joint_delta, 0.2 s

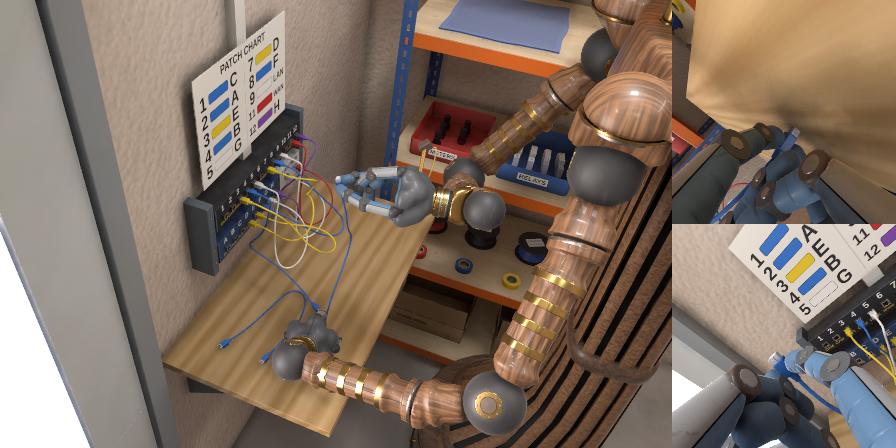R joints -15 36 -70 116 -54 -99 -122, 545 259 473, 100 10 -2, -2 0 -100, 0, tips 0 21 146, 14 1 181, 0 -24 105, -14 1 181. L joints 83 45 -100 83 -81 74 87, 567 296 28, 4 -79 -61, -3 61 -79, 0, tips 0 -33 117, 13 0 182, 0 7 149, -12 0 181. Torso joints 483. Base. Camera 266 1226 1254, 22 -72 -66, -94 -34 5

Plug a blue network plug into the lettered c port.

R506485491503489496504500t500504494i488500494m500499507r513500493 L499500500499499499500500t500499504i485501492m500508492r513500492 B500500500
